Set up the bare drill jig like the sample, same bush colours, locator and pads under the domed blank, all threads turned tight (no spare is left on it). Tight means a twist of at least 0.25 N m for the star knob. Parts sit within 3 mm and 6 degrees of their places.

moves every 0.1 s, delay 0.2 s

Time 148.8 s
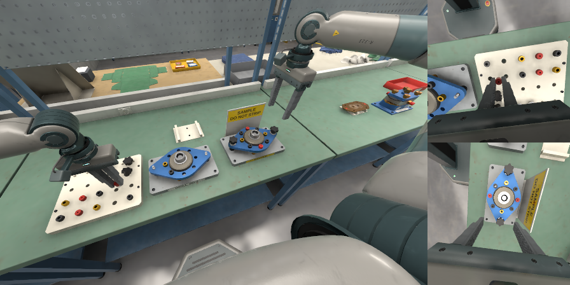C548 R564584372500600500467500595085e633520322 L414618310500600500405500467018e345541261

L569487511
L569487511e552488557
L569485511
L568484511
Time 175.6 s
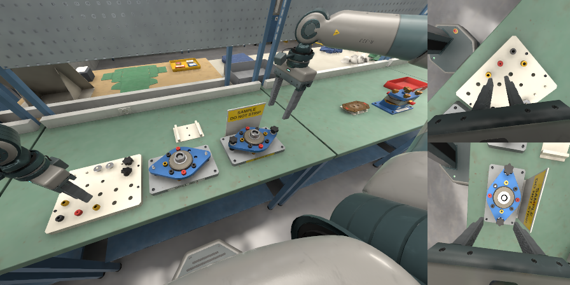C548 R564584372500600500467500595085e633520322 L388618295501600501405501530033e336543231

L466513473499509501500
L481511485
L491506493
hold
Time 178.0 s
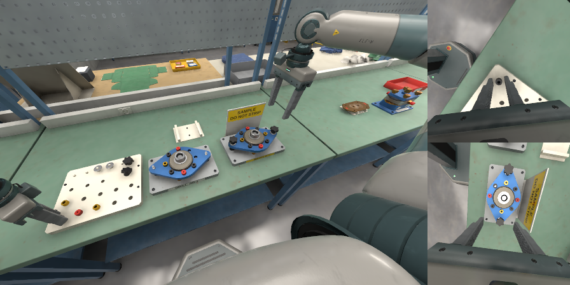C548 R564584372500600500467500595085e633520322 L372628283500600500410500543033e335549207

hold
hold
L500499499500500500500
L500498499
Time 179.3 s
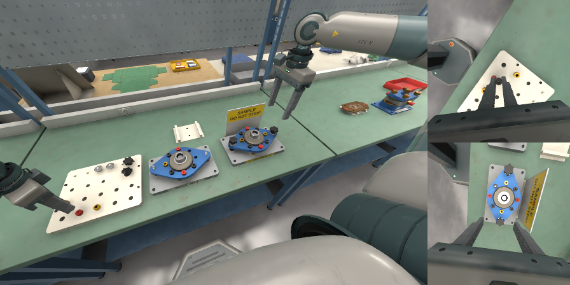C548 R564584372500600500467500595085e633520322 L383620291500600500410500543018e335546221

L557487536e521485574
L557487536e526488573
L557487536e530487570
L557487536
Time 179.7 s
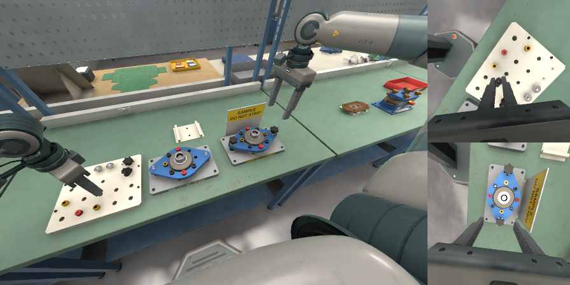C548 R564584372500600500467500595085e633520322 L404615304499600500410499543018e341540252

L556487536
L556486536
L556487535
L556487535e545490554
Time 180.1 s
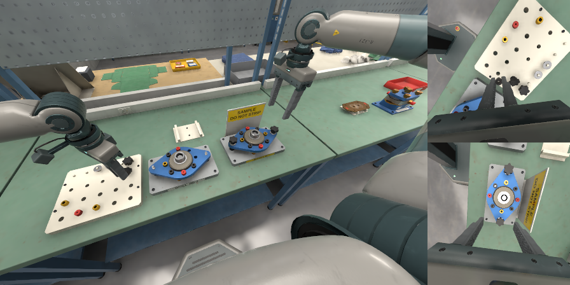C548 R564584372500600500467500595085e633520322 L420611315499600500410500543018e350536269

L556487536e548489551
L556487536e549490547
L556488536e552491544
L556491536
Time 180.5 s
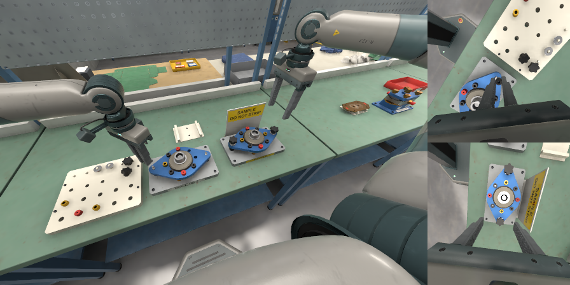C548 R564584372500600500467500595085e633520321 L439607328500600500410500543018e365533288

L556495535
L554503534
L549513531
L535523522
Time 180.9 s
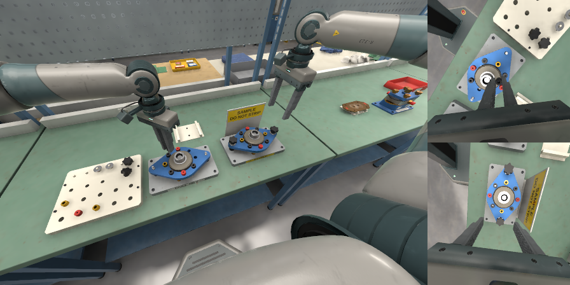C548 R564584371500600500467500595085e633520321 L458604340500600499410500543018e382530302

L519527512
L506522504
hold
hold
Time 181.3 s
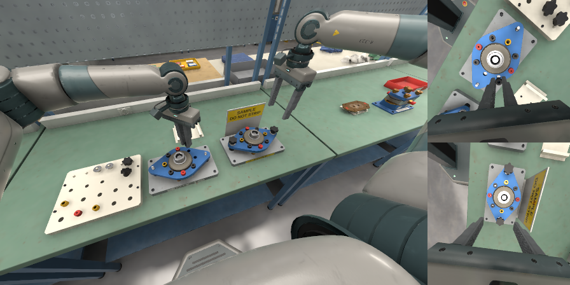C548 R564584371500600500467500595085e632520321 L471611349500600500410500543018e396536311

hold
hold
hold
hold
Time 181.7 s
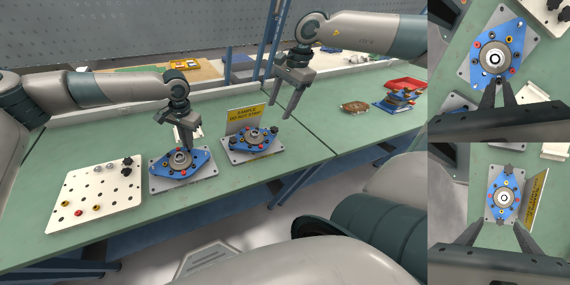C548 R564584371500600500467500595085e633520321 L472613349500600500410500543018e396537311

L498499498
hold
L498499498
hold
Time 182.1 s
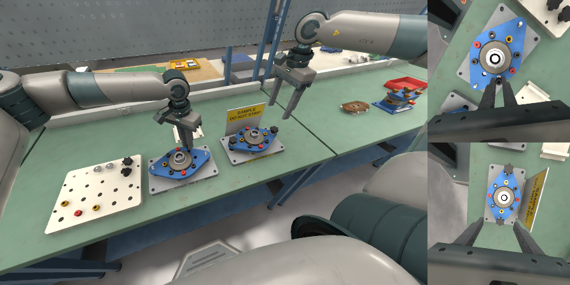C548 R564584371500600500467500595085e633520321 L471613349500600500410500543018e396537311

hold
L499503498
L499507498
L499512498
L499515498e502508502
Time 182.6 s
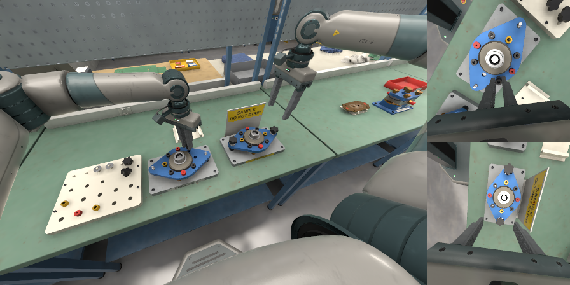C548 R564584371500600500467500595085e633520321 L471614349500600500410500543018e395537311

L500513498e503505502
L499509498e501505501
L499504499e502502501
Le501504501
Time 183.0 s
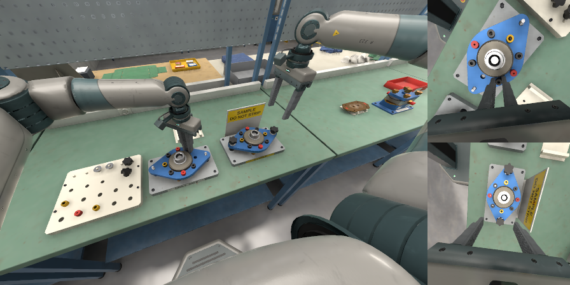C548 R564584371500600500467500595085e633520321 L471619349500600500410500543018e395539311

hold
hold
hold
hold
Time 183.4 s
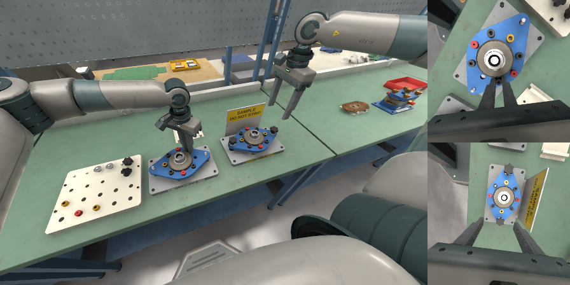C548 R564585371500600500467500595085e633520321 L471619349500600500410500544018e395540311

L499499499
hold
hold
hold
L499499499500500500511
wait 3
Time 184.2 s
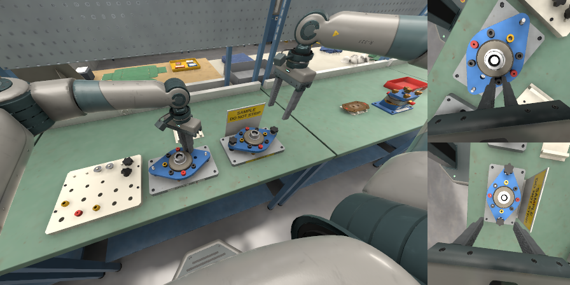C548 R564585371500600500467500595085e633520321 L471619349500600500410500543028e395540311

L500495498
L500485498
L495474495500501500504
L486469488500504500500
L473472479500508500500
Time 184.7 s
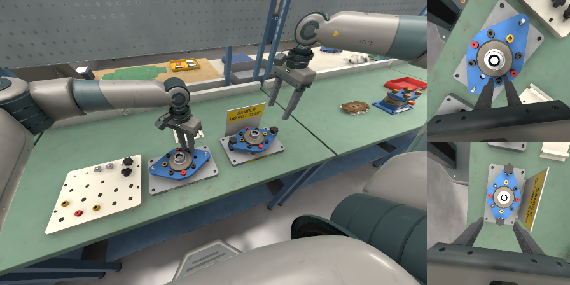C548 R564585371500600500467500595085e633520321 L471617349500600500410500544029e395538311

L459482468500512500500
L449491461500515500500e448494467
L444498456500517500500
L443503455500517500500
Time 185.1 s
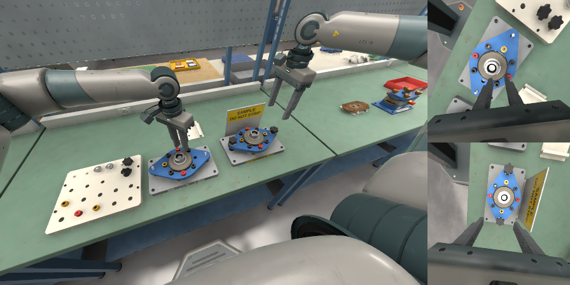C548 R564585371499600500467500595085e632520321 L462609342500600500414500552033e383534303

L443507455499517500500
L443510455499517501500
L443511455499517501500
L443511455499517501500e452509444
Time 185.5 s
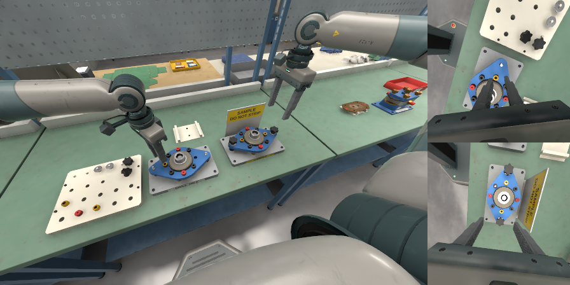C548 R564584372500600500467500595085e633520321 L444610328501600501426500568033e365536288

L443511456500517500500e455510439
L444511456500517500500e459509436
L444512455500517500500
L444512455499517501500
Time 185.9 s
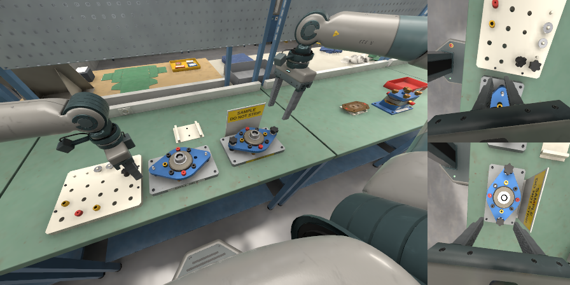C548 R564585372499600500467500595085e633520321 L427614315500600501439500579033e353538274

L444512455499517501500
L448513459499515501500
L459516468500512500500
L472516478500508500500
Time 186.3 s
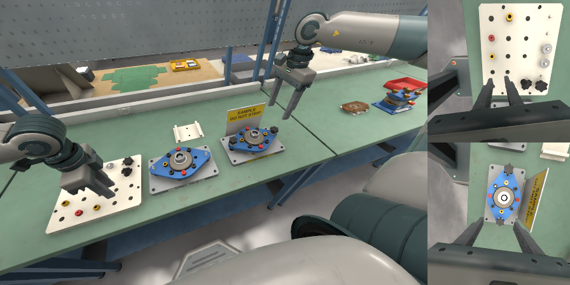C548 R564584372500600500467500595085e633520322 L406618299500600500458500591033e338544243

L485512488
hold
hold
hold
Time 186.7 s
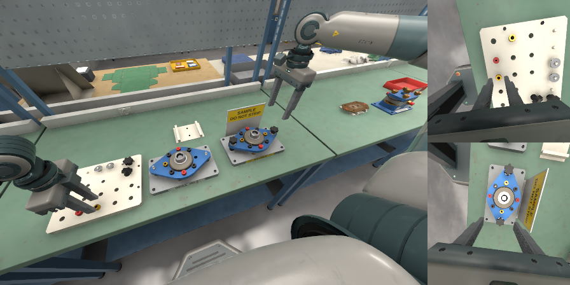C548 R564584372500600500467500595085e633520322 L397623292501600500467500594033e336547233

hold
hold
hold
L501499500
hold
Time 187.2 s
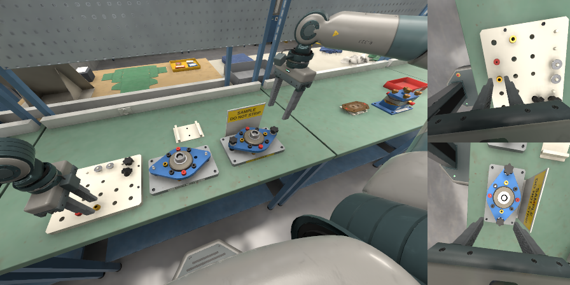C548 R564584372500600500467500595085e633520322 L397623291500600500467500594033e336547233

hold
hold
L500504500
L500509500
L501513500
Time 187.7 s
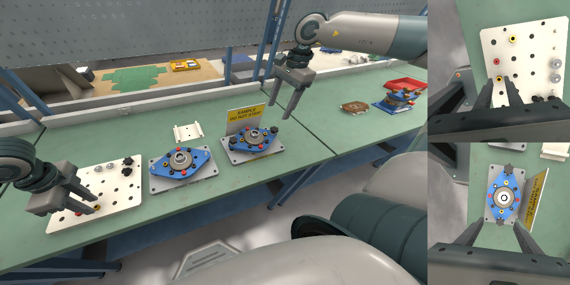C548 R564584372500600500467500595085e633520322 L397623292500600500467500594033e336547233

L501513499e501504504
L500511499e502502505
L500508499
hold
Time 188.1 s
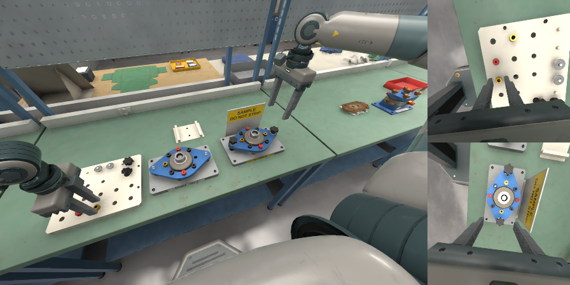C548 R564584372500600500467500595085e633520322 L397627292500600500467500594033e336548234

hold
hold
L500499499500500500468
hold
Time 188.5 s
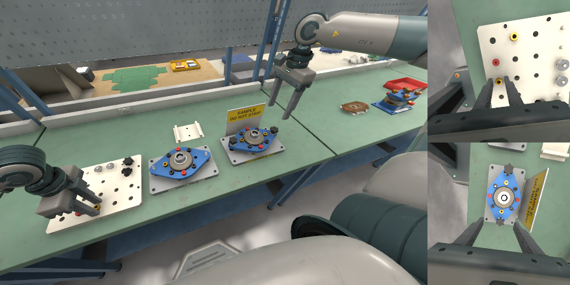C548 R564585372500600500467500595085e633520322 L397629292500600500467500594033e336549234

hold
hold
L500497499
L501488500
L503477501
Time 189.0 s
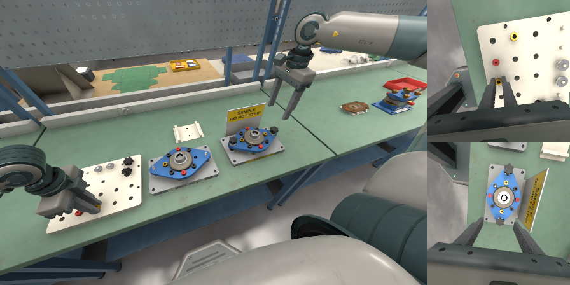C548 R564585372500600500467500595085e633520322 L397629292500600500467500594018e336549234

L514470507
L527469514
L541474523
L551479529e524482569
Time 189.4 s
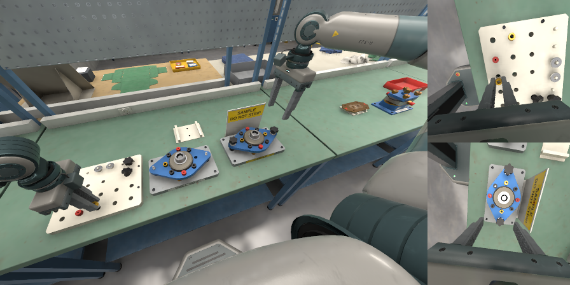C548 R564584372500600500467500595085e633520322 L401621294500600500467500594018e337545238

L557483532
L559484532
L559484532
L558485532
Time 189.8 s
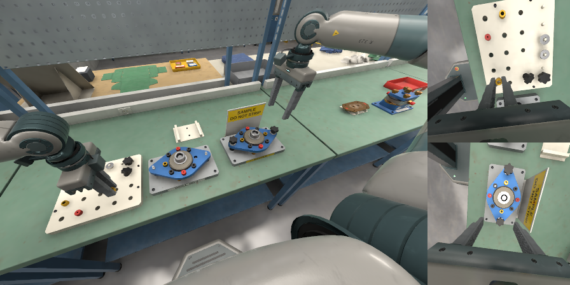C548 R564584372500600500467500595085e633520322 L416615303500600500467500594018e343540255

L558485532
L558485532
L558484533e549486553
L558485533
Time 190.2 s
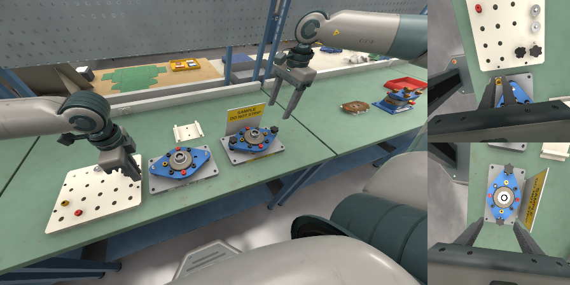C548 R564584372500600500467500595085e633520322 L437609315500600500467500594018e360535283

L558486533
L558488532
L558491533
L558495532
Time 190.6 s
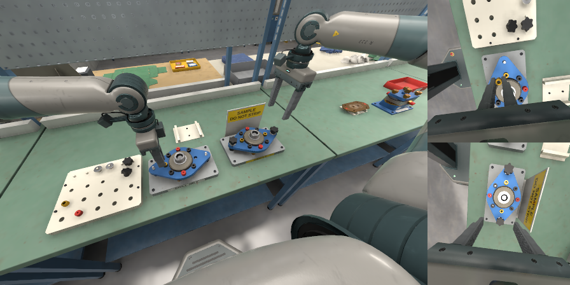C548 R564585372500600500467500595085e633520321 L457605327500600499467500594018e377531299

L554505530e555503532
L548514526
L532524517
L516529508
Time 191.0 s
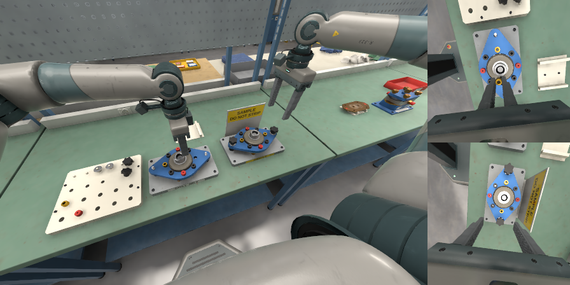C548 R564585371500600500467500595085e633520321 L473605336500600499467501594018e391531308

L504522502
L499512500
hold
hold
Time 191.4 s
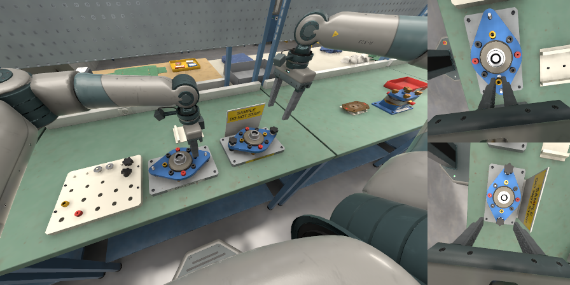C548 R563585371500600500467500595085e632520321 L480614340500600500467500594018e399536313

hold
L499499498
L498501498
L497504498
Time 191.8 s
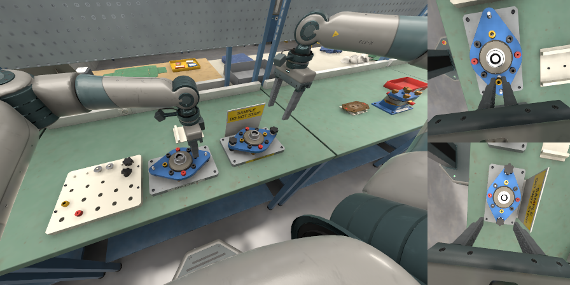C548 R564585371500600500467500595085e632520321 L480614340500600500467500594018e399537313

L497509499
L498514499
L499514499
L499511499
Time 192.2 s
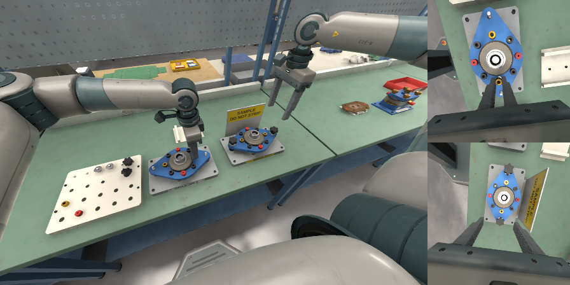C548 R564585371500600500467500595085e633520321 L479616340500600500467500594018e399538313

L499507498
hold
hold
hold
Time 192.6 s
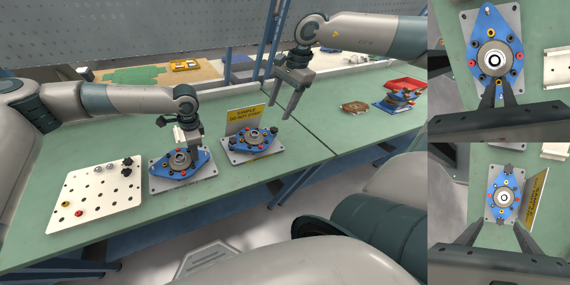C548 R564585371500600500467500595085e632520321 L479620340500600500467500594018e399541313

L499500498500500500511
hold
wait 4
L499499499
hold
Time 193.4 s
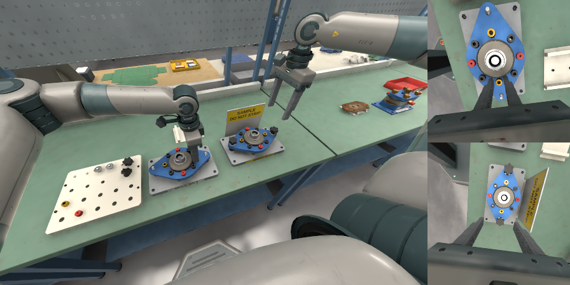C548 R564585371500600500467500595085e633520321 L479620340500600500467500594029e399541313

L499492499
L499482499
L493472499500500500516
L482468497e486480491
L466472496e472482484
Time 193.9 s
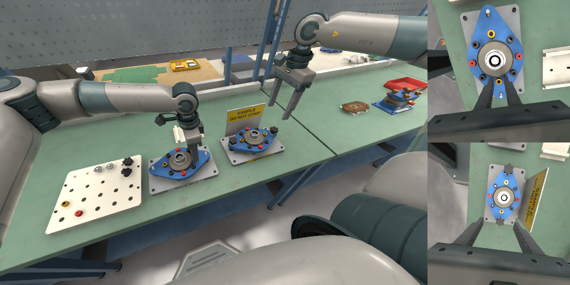C548 R564585371500600500467500595085e633520321 L479616340500600500467500594044e398539312

L449482495e459489477
L437492495e450497471
L431499494
L430503494
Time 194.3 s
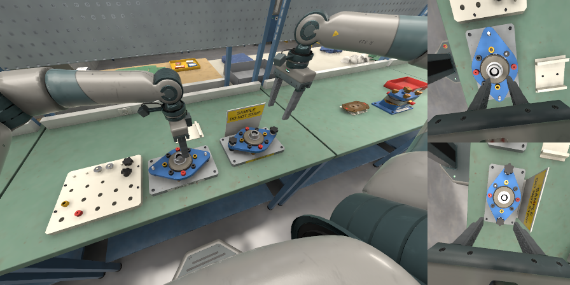C548 R563585371500600500467500595085e632520321 L467609339500600500467500594045e391534308

L430506494
L430508494
L430509494e458509461
L430510494e460508459
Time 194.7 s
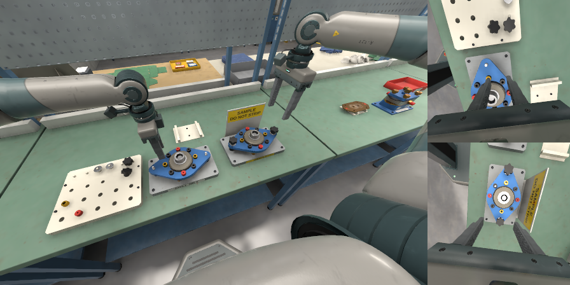C548 R564585371500600500467500595085e633520321 L444610338501600500467500594045e373535296

L430510494500501501500e463509459
L431510494e466510459
L431511494e469510459
L431511494e472508459
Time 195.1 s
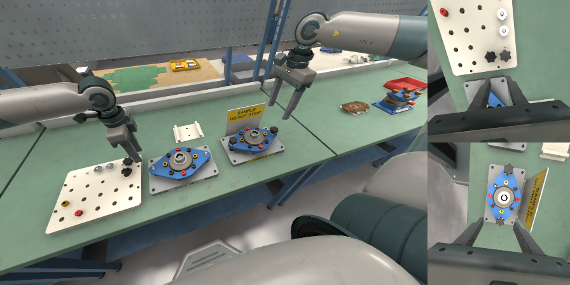C548 R564585372500600500467500595085e633520321 L418614336500600500468500595045e356539278

L431511494
L438512495
L452516495
L469515497
